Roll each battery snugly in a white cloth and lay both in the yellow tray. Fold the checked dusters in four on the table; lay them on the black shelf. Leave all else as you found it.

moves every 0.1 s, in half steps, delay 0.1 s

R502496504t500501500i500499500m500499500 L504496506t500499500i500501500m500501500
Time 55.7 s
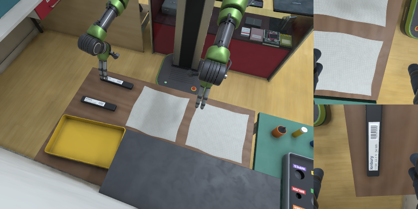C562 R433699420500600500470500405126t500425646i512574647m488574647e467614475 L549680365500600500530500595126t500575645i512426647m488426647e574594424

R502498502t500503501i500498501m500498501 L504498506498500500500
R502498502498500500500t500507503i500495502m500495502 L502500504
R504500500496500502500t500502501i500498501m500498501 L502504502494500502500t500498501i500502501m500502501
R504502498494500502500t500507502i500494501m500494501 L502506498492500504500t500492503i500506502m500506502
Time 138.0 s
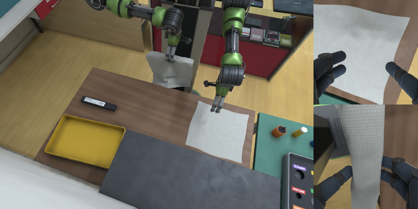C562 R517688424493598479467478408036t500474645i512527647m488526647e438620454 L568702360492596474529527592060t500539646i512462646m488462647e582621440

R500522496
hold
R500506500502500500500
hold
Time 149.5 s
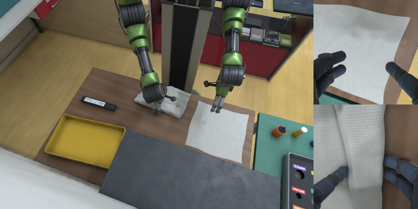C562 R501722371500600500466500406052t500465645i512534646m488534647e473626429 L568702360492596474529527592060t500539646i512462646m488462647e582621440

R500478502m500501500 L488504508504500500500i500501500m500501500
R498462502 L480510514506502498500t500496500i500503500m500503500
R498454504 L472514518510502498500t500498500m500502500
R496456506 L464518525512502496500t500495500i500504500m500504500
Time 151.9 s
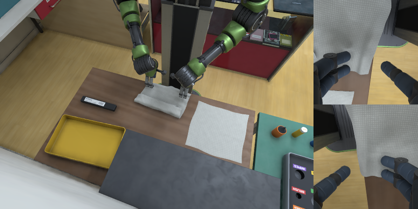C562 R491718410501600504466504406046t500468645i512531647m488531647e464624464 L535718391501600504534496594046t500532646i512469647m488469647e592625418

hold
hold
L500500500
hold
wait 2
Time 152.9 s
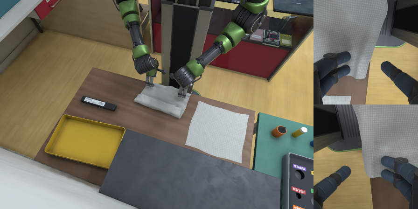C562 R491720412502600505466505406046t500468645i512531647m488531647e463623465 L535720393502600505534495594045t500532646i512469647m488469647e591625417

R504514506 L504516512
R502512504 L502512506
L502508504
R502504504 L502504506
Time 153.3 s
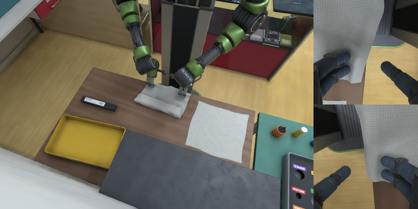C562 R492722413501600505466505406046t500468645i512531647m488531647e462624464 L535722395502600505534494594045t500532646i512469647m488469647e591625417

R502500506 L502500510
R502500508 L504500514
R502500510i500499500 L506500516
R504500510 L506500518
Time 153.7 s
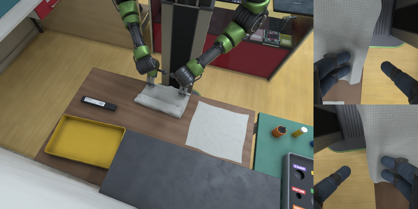C562 R492722413501600505466505406046t500468645i512531647m488531647e462623465 L536722396502600505534495594045t500532646i512469647m488469647e592625417

R504500510 L506500518
R504500508 L506500516
R502500508 L504500514
L504502510
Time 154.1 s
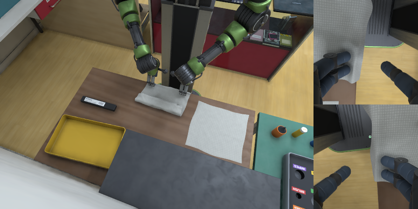C562 R493722415501600505466505406046t500468645i512531647m488531647e461623465 L537722399502600505534495594046t500532646i512469647m488469647e594625417

R502502504494500502500 L502502508494500502500
R502502504488500504500 L502504506486500504500
R502506506478500508500 L502506506478500508500
R500506506472500510500 L502506506472500510500
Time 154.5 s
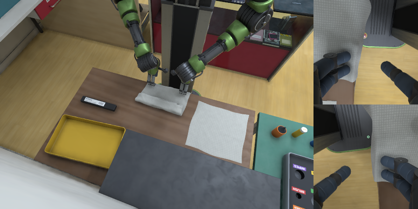C562 R493722415500600501466501406045t500468645i512531647m488531647e460623466 L537723400501600501534499594046t500532646i512469647m488469647e596624418

R502508506466500511500 L502508506468500513500
R502508504466500511500 L502508504466500515500
R502510504464500511500 L500510504466500515500
R500510502464500513500 L500510502466500513500
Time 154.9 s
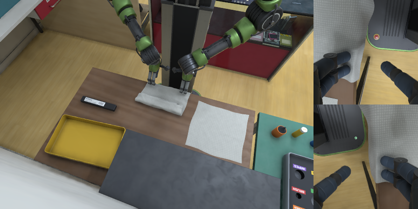C562 R493724416493598483467482408045t500468645i512530647m488531647e452620470 L537724400494598483534518592045t500532646i512469647m488469647e604622417

R500510502464500513500 L500510502466500513500
R500510502464500513500 L500510502464500513500
R500510502466500511500 L502510502466500515500
R500512502466498511500 L502512502466500515500
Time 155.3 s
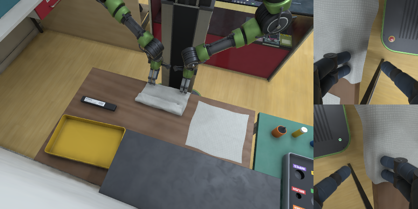C562 R493726416485592463469461413045t500468645i512530647m488531647e440619465 L537726400488592463532539587045t500532646i512469647m488469647e610621410

R500512500466498511500 L500510500466500515500
R502510500466500511500 L500510500466500513500
R502508500470500509500 L500508500470500513500
R502506500476500506500 L498508502476500510500
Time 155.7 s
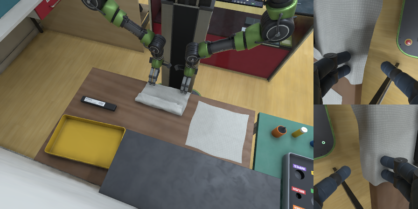C562 R493727415480582447473443423045t500468645i512530647m488531647e434619452 L537727400481582446528557577045t500532646i512469647m488469647e610620399

R502504500484500504500
hold
R500500502
hold
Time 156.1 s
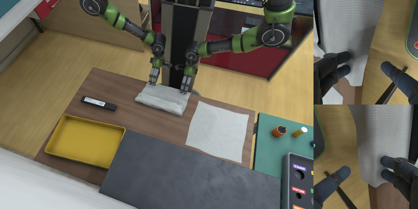C562 R493728415478577439474436428045t500468645i512530647m488531647e434620444 L537728399478577440526564572045t500532646i512469647m488469647e607621394

hold
hold
R500498498t500499500i500501500m500501500 L500498498t500501500i500499500m500499500
R498496496t500497500i500503500m500502500 L500496496t500502500i500498500m500498500
R498496494 L498494492498500500500
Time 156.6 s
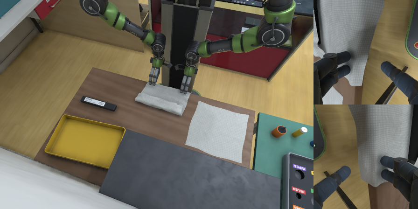C562 R493728415478577439474436428046t500468645i512530647m488531647e434620444 L537728399478577440526564572046t500532646i512469647m488469647e607621394

R496496490t500498500m500502500 L496494488m500498500
R496498486 L496496484i500499500
R494500480 L494498480
R492502476 L494500476
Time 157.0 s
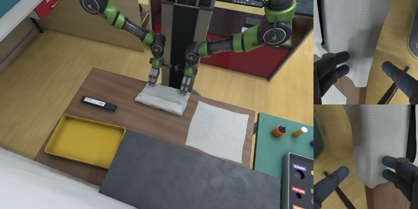C562 R492727413478577440474436428050t500466645i512533647m488533647e434619446 L536727397478577439526564572049t500534646i512468647m488467647e608621395

R492500476t500501500i500499500m500499500 L492500476m500501500
R494498478 L494498478
R496496484t500503500i500497500m500497500 L494496484t500497500i500503500m500503500
R498492490t500505499i500496499m500496499 L498492490t500495499m500503499
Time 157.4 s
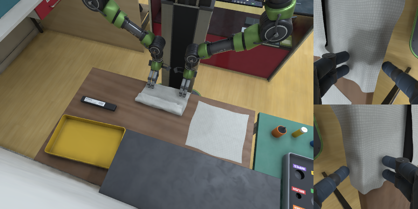C562 R491727409478577440474436428049t500466645i512532647m488532647e435619451 L535727393478577439526564572049t500534646i512467647m488468647e609621399

R500488498t500503500i500497500m500497500 L500490498t500496500i500503500m500503500
R502488502t500504500i500497500m500497500 L502488502t500496499i500503499m500503499
R502488504t500510498i500493499m500493499 L500488504t500494499i500504499m500504500
R502488504t500502500i500499500m500499500 L502488504i500504499m500504499
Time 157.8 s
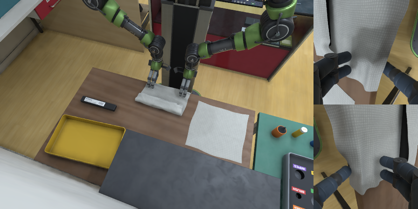C562 R491726409478577440474436428042t500470645i512529646m488529646e434619453 L535725393478577439526564572041t500530645i512471646m488471646e610620400

R502488504t500507498i500495499m500495499 L502490506t500495499m500504500
R502490504t500498501i500498501m500498501 L502490506t500496499i500503500m500503500
R502490506t500502500i500498500m500498500 L500490506t500496499i500503500m500503500
R502492506t500509498i500494499m500493499 L502490506t500497500i500503500m500503500
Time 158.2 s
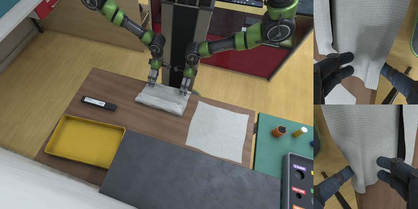C562 R491724409478577439474436428034t500473645i512524646m488524646e433619452 L535724394478576439526564572033t500525644i512475646m488475646e611620399

R502492506t500504500i500496500m500496500 L502492506t500496500i500503500m500503500
R500492506t500503501m500496501 L502492506t500496500i500504500m500504500
R500492506t500502502i500497501m500497501 L502492506t500495499i500505499m500504499
R502494506t500503501i500497501m500496501 L502492506t500500502i500501501m500501501
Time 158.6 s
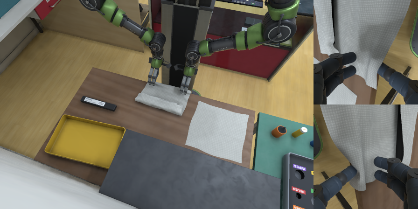C562 R491722410478577439474436428026t500478645i512520646m488520647e432618451 L535722395478576439526564572025t500520644i512478646m488479646e611620397

R502494506t500505500i500496500m500495500 L502494504t500499502i500506501m500503501
R502494506t500506500i500495500m500495500 L502496504t500499501i500502501
R502496504t500505500i500495500m500494500 L502496504t500496500i500507500m500505500
R502498504t500505500i500495500 L502498506t500495500m500505500
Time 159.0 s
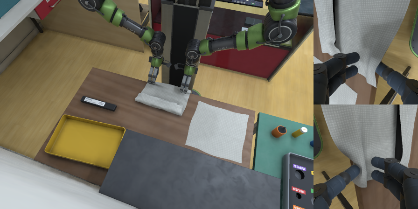C562 R492722411478577439474436428015t500483646i512516647m488515647e431618450 L535721395478576439526564572020t500519645i512482646m488482647e611619396

R502498504t500505500i500495500m500494500 L502498506t500495500m500505500
R502498504t500505500i500495500m500494500 Lt500495500i500504500m500505500
R502498504t500505500i500495500m500494500 L502498504t500495500i500504500m500505500
Rt500505500i500495500m500494500 Lt500495500i500504500m500505500
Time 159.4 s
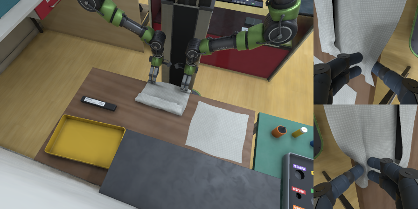C562 R492721412478577439474436428004t500489646i512510647m488508647e431618449 L536721396478576439526564572008t500513645i512488646m488487647e611619396

Rt500505500i500495500m500494500 Lt500495500i500504500m500505500
Rt500506500i500495500m500494499 Lt500495500i500504500m500505500
Rt500506500i500495500 Lt500495500i500504500m500505500
Rt500506499i500494500 Lt500495500i500504500m500505500
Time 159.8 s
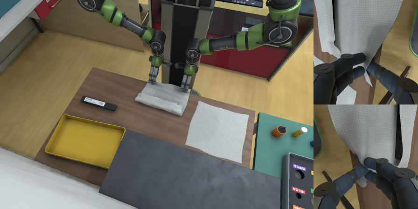C562 R492721412478577439474436428000t500493647i512506647m488505648e431618449 L536721396478576439526564572000t500507645i512492646m488493647e611619395

R500500502t500510495i500493497m500490496 Lt500495500i500505500m500506500
Rt500518490i500486493m500483492 Li500505500m500506499
Rt500525485i500481489m500478489 Lt500498499i500506500
Rt500524486m500479489 Lt500491496i500506497m500508496
Lt500483492i500512494m500514494
Lt500476486i500517490m500519490
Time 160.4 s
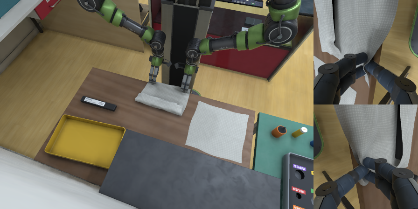C562 R492721412478577439474436428000t500495646i512504647m488504648e431618449 L536721396478576439526564572000t500507647i512494648m488495648e611619395

Lt500475485i500519490m500521489
hold
Lt500476486
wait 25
R500494496502500500500 L498494496502500500500
R498486490504500498500 L496486492506500500500
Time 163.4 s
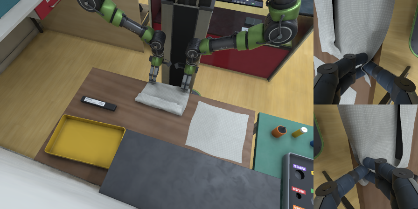C562 R492721412478577439474436428000t500495646i512504647m488504648e431618449 L536721396478576439526564572000t500505646i512495647m488495648e611619395

R496480486506500498500 L496482488508500498500
R496478486508500498500 L496480488508500498500
R496478486508500498500 L496480486506500498500
R496480486506500498500 L496480486506500498500
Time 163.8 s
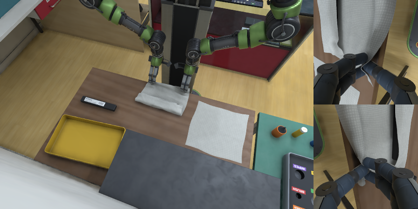C562 R491719410479579442474438426000t500495646i512504647m488504648e431617454 L535719395479579442527562574000t500504646i512495647m488495648e614619399

R496480484506500498500 L496480486506500498500
R496480484506500498500 L496480486506500498500
hold
L498492494
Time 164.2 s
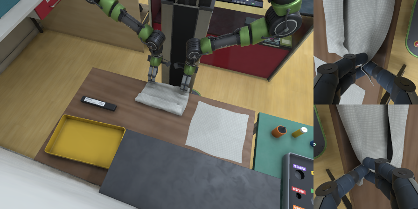C562 R491716408480581445473442424000t500495646i512504647m488504648e432616461 L534716393480581445527558576000t500504646i512495647m488495648e616618404

R500496498
R500498500
hold
hold
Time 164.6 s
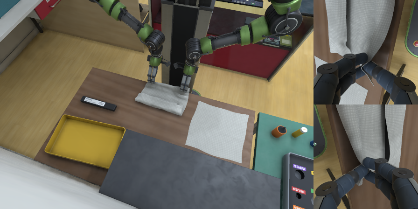C562 R491714407480582446472442423000t500495646i512504647m488504648e433616463 L534715392480582446528558577000t500504646i512495647m488495648e616618405

hold
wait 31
R498498496502500498500 L498496496502500498500
R496496490 L498494492
R494492484504500498500 L494492484504500498500
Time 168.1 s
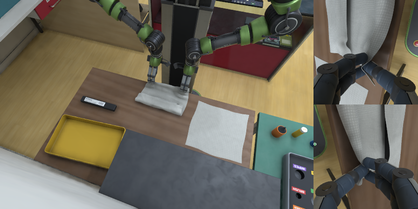C562 R490714407481582446472443423000t500495646i512504647m488504648e433616463 L534714391480582446528557577000t500504646i512495647m488495648e616618405

R492490478506500498500 L492490478506500498500
R492490472506500498500 L490490472508500498500
R489492466508500498500 L489492468508500496500
R489494464508500498500 L489494466508500496500
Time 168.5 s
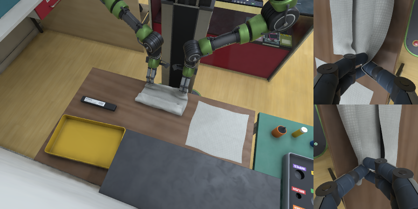C562 R489713403482584449472446421000t500495646i512504647m488504648e437616469 L532713388481584449529554579000t500504646i512495647m488495648e615618411

R487496464510500496500 L487496464510500496500
R485500462512500496500 L485500462512500496500
R483504460514500496500 L485506460514500494500
R485510462514502496500 L487512460514500494500
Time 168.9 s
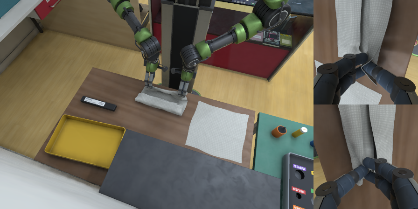C562 R487713397484587454470451418000t500495646i512504647m488504648e447618473 L530713382483587454530549582000t500504646i512495647m488495648e610620417

R487516466512502496500 L487516464512500496500
R492522472508500498500 L492520472508500496500
R494526482506500498500 L494524482
R496528488 L496528490
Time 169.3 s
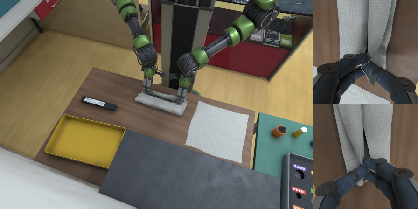C562 R485716392486590460469457415000t500495646i512504647m488504648e456620471 L529716377486591460531542585000t500504646i512495647m488495648e602622420

R498528494 L498530494
R500526496 L500526498
R500522500 L500520498
L500512500
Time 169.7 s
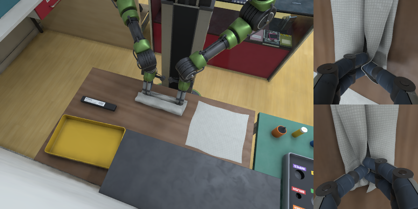C562 R485720391486591461469458415000t500495646i512504647m488504648e459622469 L528720376486591460532542585000t500504646i512495647m488495648e599624419

hold
hold
hold
hold
hold
hold
hold
hold
R500500500
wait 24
R502498506 L502498506502500502500
R504496512 L506496512
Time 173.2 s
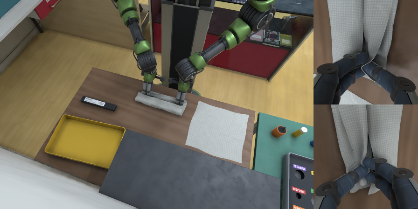C562 R485721391486591461469458415000t500495646i512504647m488504648e459622468 L528721376486591460532542585000t500504646i512495647m488495648e598624419

R508490518500498500500 L508492520
R508484522502498500500 L510486522504498500500
R508476522504498500500 L508478520
R506468516506500498500 L504468516506500498500
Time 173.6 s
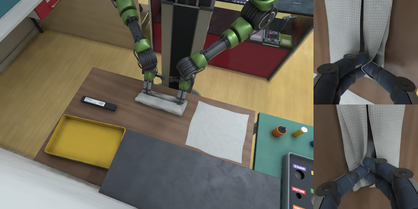C562 R485720393486591461469458414000t500495646i512504647m488504648e457621469 L529720378486591461531541586000t500504646i512495647m488495648e600623419

R504460512506500498500 L504460512508500498500
R502452506508500496500 L502452508508500498500
R500450504508500496500 L502450504508500496500
R500452500510500498500 L500452500508500496500
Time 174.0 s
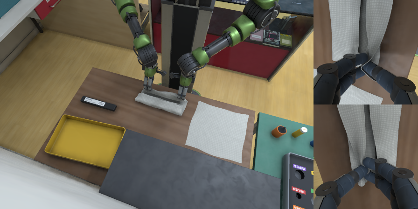C562 R486714395487592464469462413000t500495646i512504647m488504648e456620472 L530714380487593465531538587000t500504646i512495647m488495648e603622421

R498454494510500498500 L500454494510500496500
R496454486510500498500 L496456486510500498500
R492456478510500496500 L492456476510500498500
R489460470510500496500 L489460468508500496500
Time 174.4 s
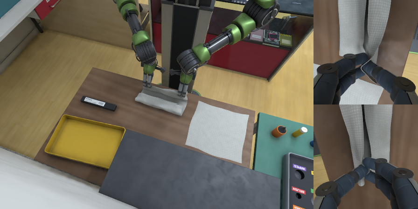C562 R486707395489594469468467411000t500495646i512505647m488504648e458620473 L530707380488595470532532589000t500504646i512495647m488495648e602622422

R487468464510500498500 L487468462510500496500
R485476460510500498500 L487476460510500496500
R485484458508500498500 L485484458510500496500
R485492456508500498500 L485492458508500496500
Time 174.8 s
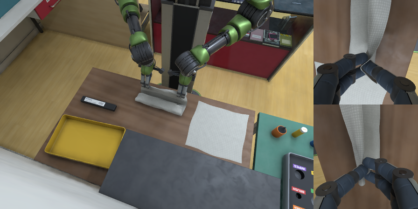C562 R484701390491596474468473409000t500495646i512505647m488504648e463622469 L528701374490596475532527591000t500504645i512495647m488495648e596624421

R485496456508500498500 L483496456508500496500
R483496454510500498500 L483498454508500496500
R483498454510500498500 L483498454510500496500
R483500456510500498500 L485500456510500496500t500478487
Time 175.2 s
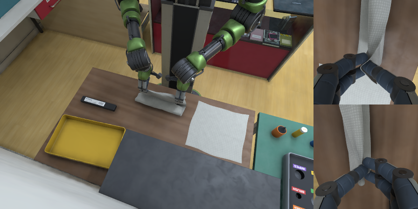C562 R482700382493598479467478408000t500495646i512505647m488504648e467625461 L525700367492598480533522592000t500504645i512495647m488495648e588626418

R485506458510500496500 L485504458510500496500
R487512462510502496500 L485510460510500496500
R487520464510500496500 L487520464510500496500
R487528466510500498500 L487530466510500496500
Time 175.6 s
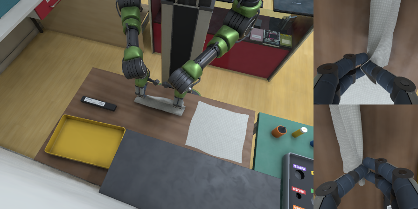C562 R479701375495599485467484407000t500495646i512505647m488504648e469626452 L523701360494599486534515593000t500504645i512495647m488495648e580627411

R489536468510500498500 L489536470510500496500
R492540472512500496500 L490540472510500496500
R492540476514500496500 L492540476512500496500
R494540478514500494500 L494540480514500496500
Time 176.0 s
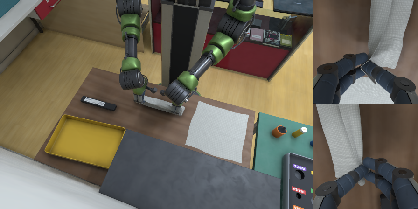C562 R477706370497600491467490406000t500495646i512505647m488504648e470627442 L521706355497600492534509594000t500504645i512495647m488495648e573627404

R494540482516500494500 L494542484516500496500
R496542484516500494500 L494542486516500494500
R496540490514500496500 L496540490514500494500
R498536494512500496500 L498536492512500496500
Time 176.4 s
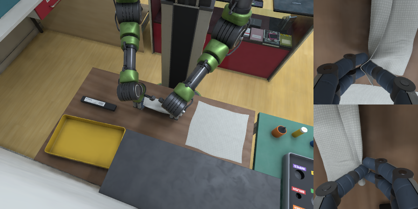C562 R476713367500600500466500406000t500495646i512505647m488504648e470627431 L520713352500600500534500594000t500504645i512495647m488495648e566626396

R498528498508500498500 L500530498508500498500
R500520500506500498500 L500522500506500498500
R500512500
hold
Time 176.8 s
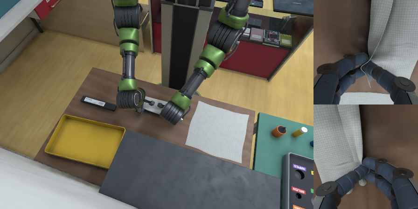C562 R476719366502600506466506406000t500495646i512505647m488504648e470626424 L519719351502600506534493594000t500504645i512495647m488495648e562624390

hold
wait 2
L500500500
R500500500t500522487 L500500498i500518491m500520490
R500500496498500500500t500515491i500487493m500486492 L498502496498500502500t500485492i500512494m500514493
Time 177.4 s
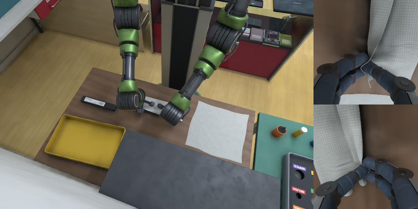C562 R476719366502600506467507406000t500495646i512505647m488504648e470626423 L519720351502600507534493594000t500504645i512495647m488495648e561624389

R498502494t500506497i500495497m500495496 L498502494496500502500t500495497i500505497m500505496
R498502492496500502500t500491499i500508499m500509498 L498504492494500502500t500510500i500492499m500492498
R496504492494502502500t500496500i500503499m500504499 L498504492494500502500t500505500i500499499m500498498
R496506492490500504500t500487501i500512500m500512500 L496506490492500502500t500514501i500490500m500490499
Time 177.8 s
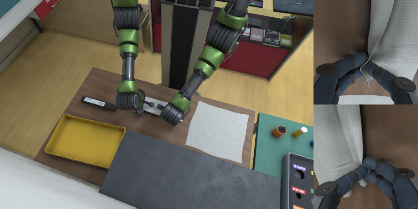C562 R475720365502600505466506406000t500494645i512506647m488506647e470625422 L519720350501600505534495594000t500505645i512493647m488493647e561624389

R496508492488500504500t500494501i500505501m500506501 L496506490488500504500t500506500i500496500m500495500
R498508492486500504500t500489500i500510500m500510500 L496506490486500504500t500511500i500489500m500489500
R498508488486500504500t500497500i500503500m500503500 L498506490484500506500t500503500i500496500m500496500
R496504486484500506500t500494500i500507500m500507500 L496502486484500506500t500506500i500493500m500493500
